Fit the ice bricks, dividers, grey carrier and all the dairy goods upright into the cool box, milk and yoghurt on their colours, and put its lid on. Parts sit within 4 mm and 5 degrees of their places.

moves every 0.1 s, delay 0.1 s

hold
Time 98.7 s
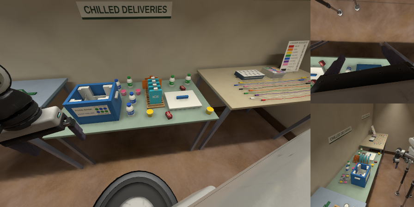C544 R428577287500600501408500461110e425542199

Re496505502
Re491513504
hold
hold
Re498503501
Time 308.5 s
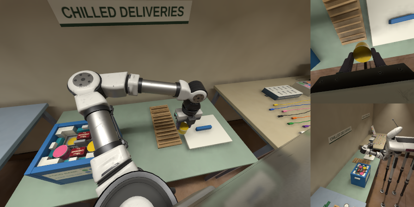C544 R534614327500600501598500518051e447548319

R437484500
R437484499
R437484499e454510445
R437484498e461510443
R437484498499500500500e468504440
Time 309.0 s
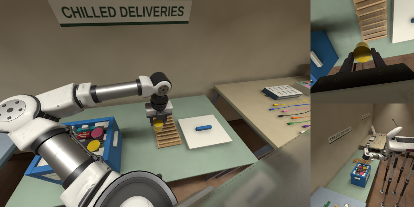C544 R500606327500600501598500518051e420551292

R437484497
R437484496500500500500
R437485495
R437486494e489506447
R437488493e496495447
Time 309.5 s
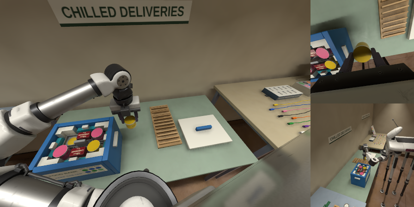C544 R467598325500600501598500518051e407555261

R436491492500500500500e500492448
R436495492e502496456
R436497491e505492460
R436498490e505496466
R437497489
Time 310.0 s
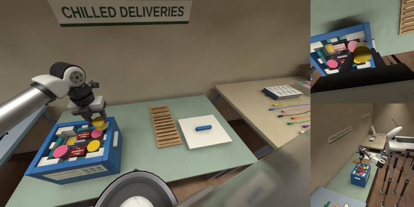C544 R433595320500600501598499518051e407553236

R438498489e502506480
R438500488e506493482
R441502488e505493487
R452506490e501503494
R466514494500501500500e498510497
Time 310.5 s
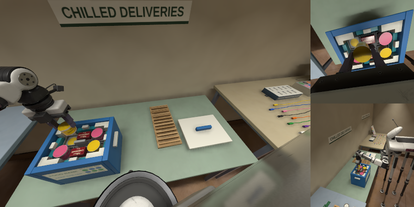C544 R401594314500600501598500518051e409552225

R481525497
R493531499
R500528500
R501519500
R501510501
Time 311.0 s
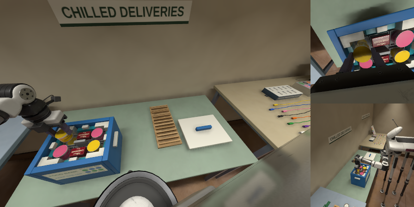C544 R394607313500600501599500517051e408559223

R500505500
hold
hold
hold
R500507501
R499515501
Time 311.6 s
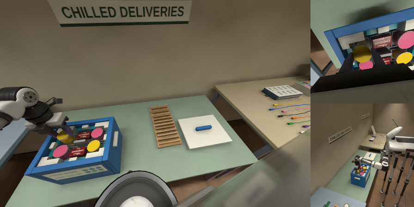C544 R394609313500600501598500517051e408560223

R499517501
R500513500
R500508500
R500503500500500500510
R500501500500500500508
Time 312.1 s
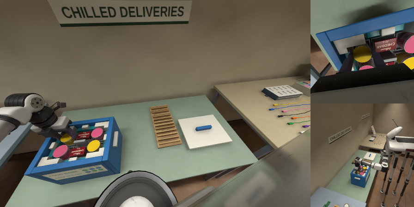C544 R394616313500600501599500517052e407564223

hold
hold
hold
hold
hold
hold
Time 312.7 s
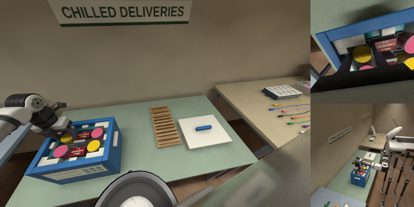C544 R394616313500600501599500517060e407564223

R500489500
R500479500500500500481
R503473501
R510473502
R526479506500501500500
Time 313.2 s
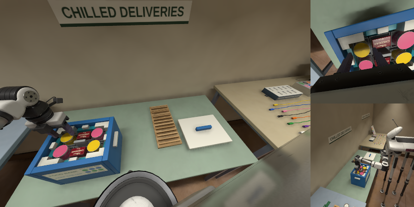C544 R395607313500600501599500517058e408560223

R543487509500503500500
R556495512500505500500
R563499513500508500500
R566502513500511500500
R566502513500514499500
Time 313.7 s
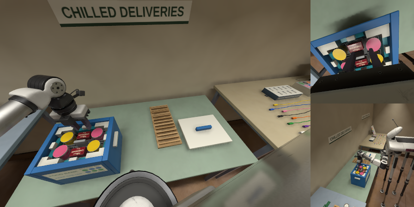C544 R421603319499600501600500508041e408554228

R566502514500517499500
R566503514500519499500
R566505514500520500500
R566507514500520500500
R565511513500521499500
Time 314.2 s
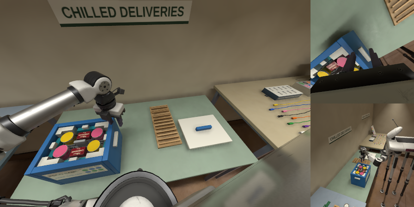C544 R456605326499600501597501475041e407551246

R564515513500521499500
R563518513500520499500
R563520513500519500500e520506566
R563520513500520500500
R563520513500520499500
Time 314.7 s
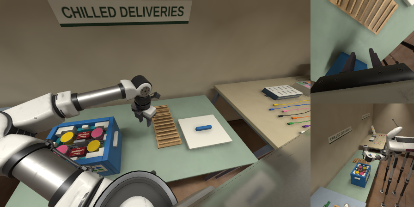C544 R490614332500600500581500442041e413551279

R563520513500520499500
R563520513500520500500
R563520514500519500500
R563520514500519500500
R563521513501519499500
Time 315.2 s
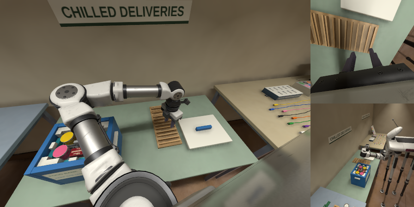C544 R524624339500600499555500417041e434555312

R562521513501519499500
R562520513500517500500
R563520513500515500500
R563520514501512499500
R562520514501509499500
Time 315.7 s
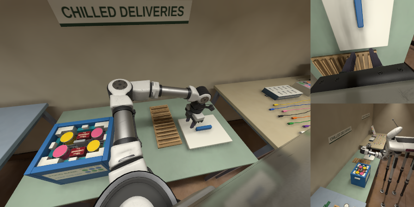C544 R557635346499600499527500404041e465563332

R557520513501506500500
R549520511500504500500
R534516508
R518512505
R507507503
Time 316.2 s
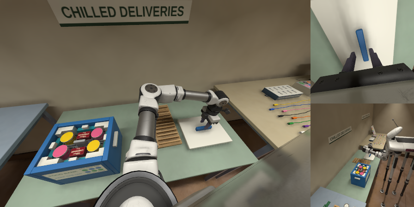C544 R582645351499600499518500402041e493571337

R503504502
hold
R500500501
hold
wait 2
R500507497
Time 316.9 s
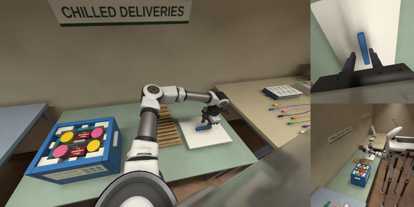C544 R583646352500600500519500402041e495572337

R499514494500501500500
R499518494
R500516498500500500471
R500510499
R500504500
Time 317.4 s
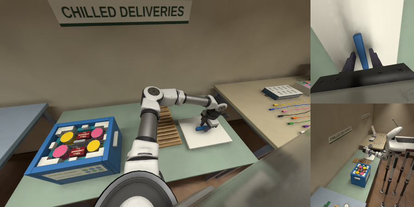C544 R583652350500600500518500402041e496575337

hold
hold
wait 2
R500490500
R499479500
R496468500
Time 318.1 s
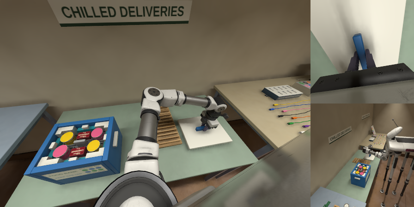C544 R583652350500600500518500402020e495575337

R489463498
R474464497
R459468494
R448470492e447485492
R442470490500500500500e442485487
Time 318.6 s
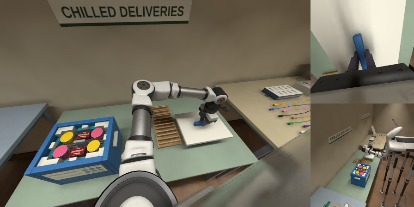C544 R573636348500600500518500402020e483565336

R440470490e439482481
R439471489
R439471488
R440471488
R440470488
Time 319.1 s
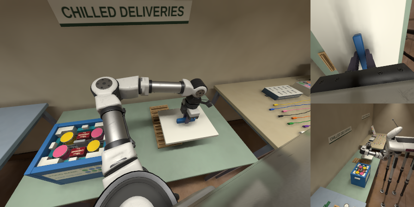C544 R542621342500600501518501402020e452557325

R439470487
R439471487
R440471487e454498451
R440471486
R440472485499500500500
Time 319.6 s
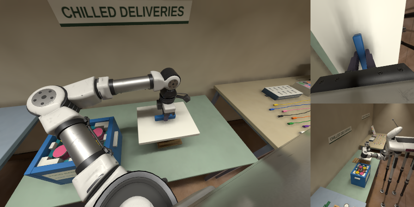C544 R510606336500600501518501402020e426552302

R438476484
R436481484e471501437
R435488483e476499432
R435493482e483495429
R435497482e489498431
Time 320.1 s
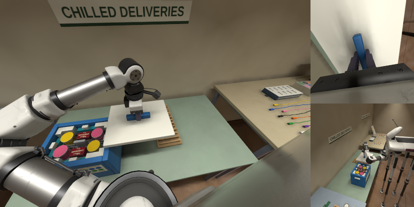C544 R477595327500600500517500401020e409553269

R434498482e493504436
R434499481e499500438
R434499480e504498443
R435499480e509493448
R436500480e509498456
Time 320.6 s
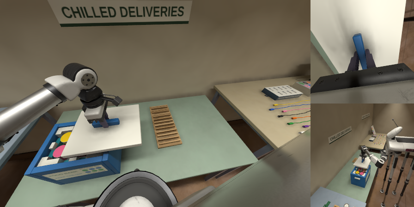C544 R443595317499600500517500401020e407553236

R440500481e506506467
R448502483e506503475
R463504488e508492482
R479505493e506491490
R491503497
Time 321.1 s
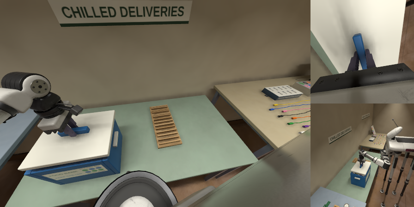C544 R415596308499600500517500402020e411553218

R495501499500500500500
hold
hold
hold
hold
hold
